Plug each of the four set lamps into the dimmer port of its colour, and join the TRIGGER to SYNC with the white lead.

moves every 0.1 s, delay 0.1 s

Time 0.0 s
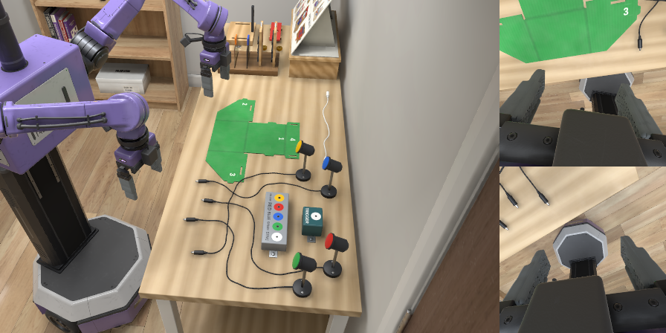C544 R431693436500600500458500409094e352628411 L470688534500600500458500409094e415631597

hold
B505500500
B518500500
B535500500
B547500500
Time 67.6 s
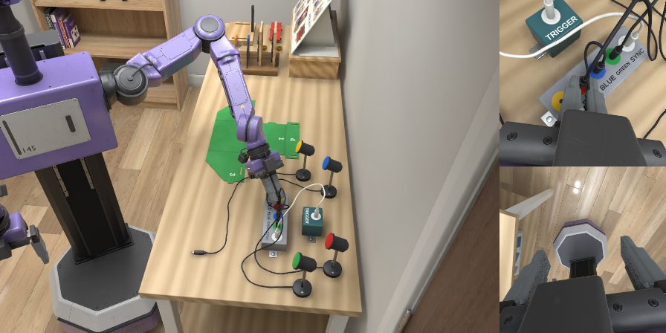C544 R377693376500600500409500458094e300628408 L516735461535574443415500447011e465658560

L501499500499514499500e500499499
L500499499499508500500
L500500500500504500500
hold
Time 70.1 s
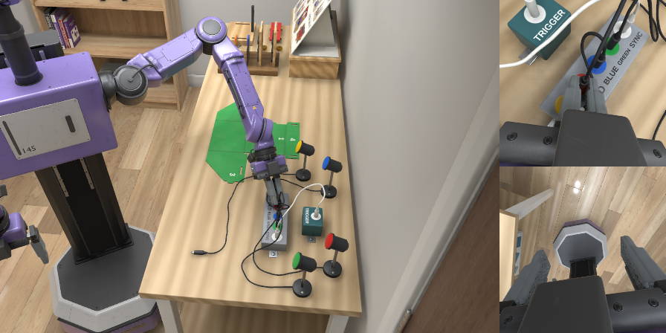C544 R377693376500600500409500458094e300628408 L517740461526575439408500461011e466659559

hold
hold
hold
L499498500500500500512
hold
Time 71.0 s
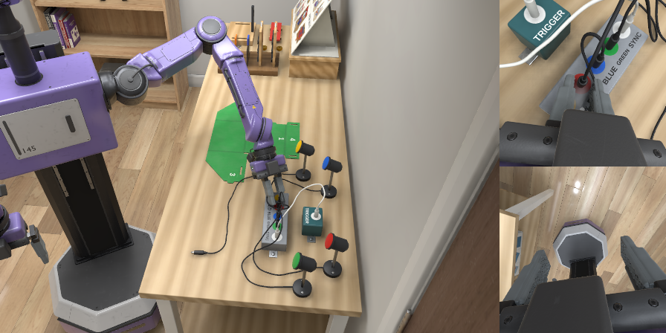C544 R377693376500600500409500458094e300628408 L517739461526575439408500461023e466659559

L493494515508499504500
L488490521513497506500
L483489519516493509500
L479490509517490511500
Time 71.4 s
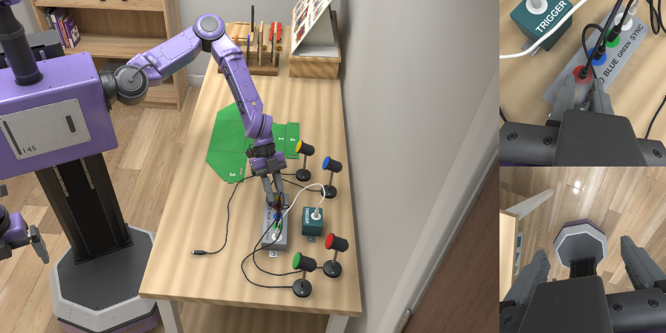C544 R377693376500600500409500458094e300628408 L515738464524580445408500460023e464656560

L478493497517487512508e510494484
L477495488516486513500e516501479
L477496484516484513500e521512475
L476495482515484513500e523527476
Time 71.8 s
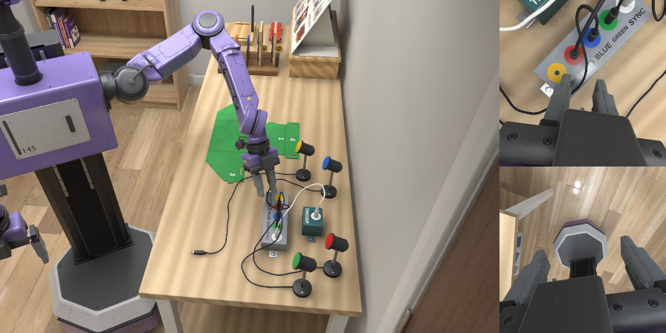C544 R377693376500600500409500458094e300628408 L508735466518591463414497449031e466654557

L475495481515484513500e524538476
L475495481515484513500e524545472
L475496481515484514500e523546467
L475496480515484514500
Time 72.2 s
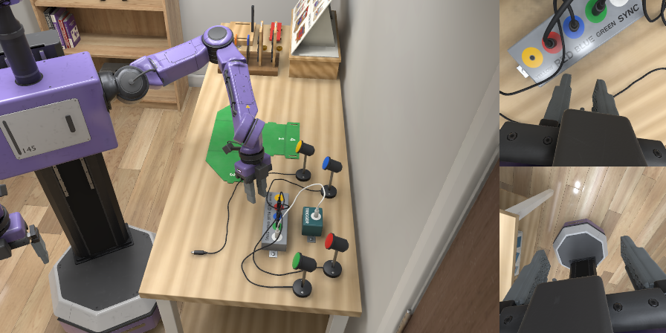C544 R377693376500600500409500458094e300628408 L500734460509598482426494433031e473663549

L475497480514485515500
L474498479513485515500e514532459
L473499479513485516500e511524459
L472499478512485516500
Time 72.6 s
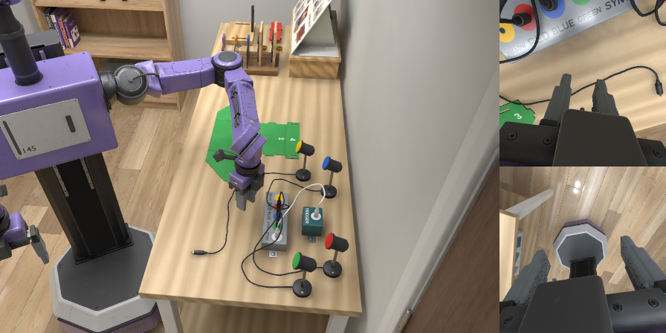C544 R377693376500600500409500458094e300628408 L492733453494600497440494420031e479677537

L472500478512486517500
L472501477510486517500
L472503477509486518500
L472504476508485519500
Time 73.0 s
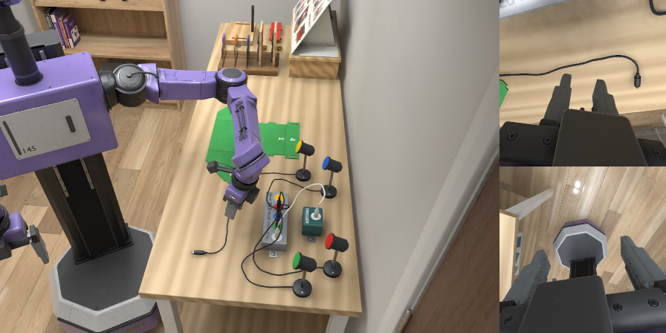C544 R377693376500600500409500458094e300628408 L483733446475596508454495411031e482682524

L472504476508485520500
L472505476507485520500e498513473
L472505475507486520500e497513474
L472506475506486520500e496514477
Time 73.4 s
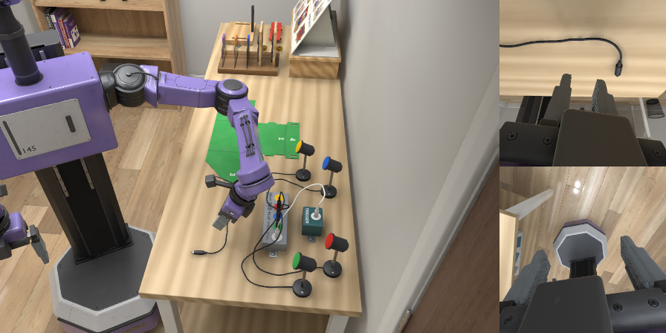C544 R377693376500600500409500458094e300628408 L474734438453588510471496404031e482685514

L473505475506486519500e496512478
L474505476506486519500e495513482
L477504479505488516500
L482503483504490513500
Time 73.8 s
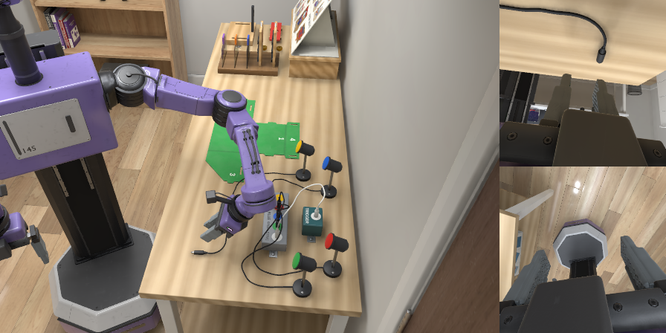C544 R377693376500600500409500458094e300628408 L466736430434575507487498401031e481690507

L488502489502494508500
hold
hold
hold
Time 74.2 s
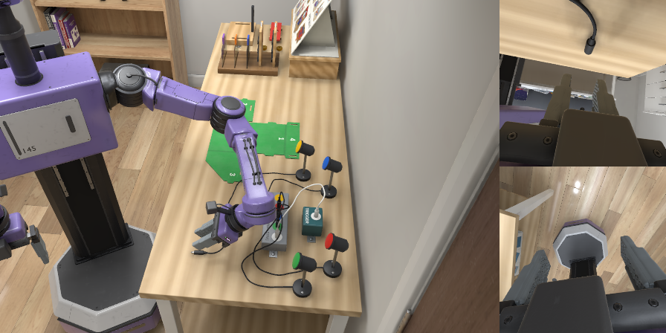C544 R377693376500600500409500458094e300628408 L461737425425566503496500400031e480692504

hold
L501505500
L501510500500499500500
L501519500
L501525500
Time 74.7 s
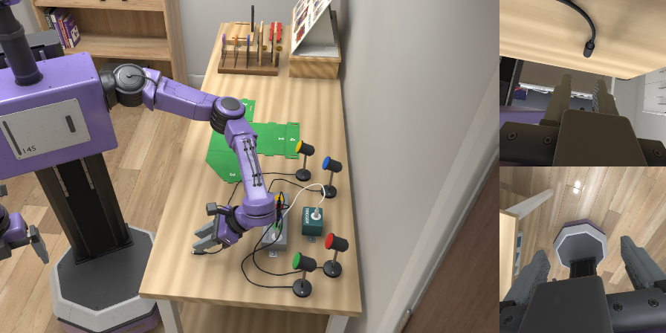C544 R377693376500600500409500458094e300628408 L461738425425566503496500400031e480692504

L500527500
L500525500e496512497
L500519500500499500500
L500513500
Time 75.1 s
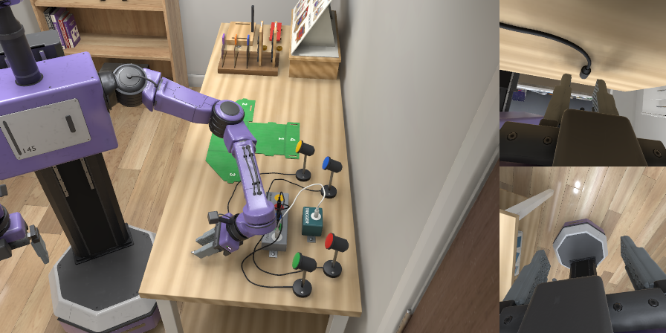C544 R377693376500600500409500458094e300628408 L461746425425566503497500400031e479695503

hold
L500503500
hold
L500500500500500500470
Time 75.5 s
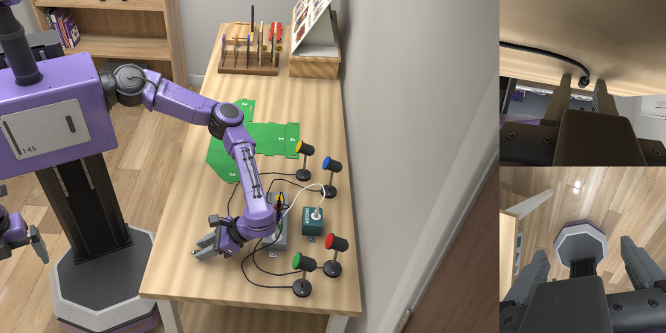C544 R377693376500600500409500458094e300628408 L461749425425566502498500400031e478697502

hold
hold
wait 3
L502494502500500497500
L504487504500500494500
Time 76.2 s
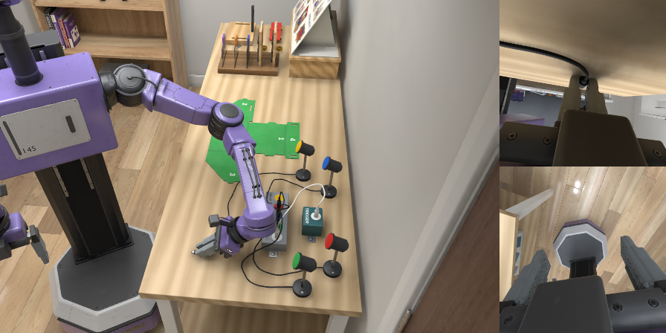C544 R377693376500600500409500458094e300628408 L461749425425566502498500400011e478697502

L510477508499500488500
L515470514499501482500
L520471521499501478500
L523477527499501476500
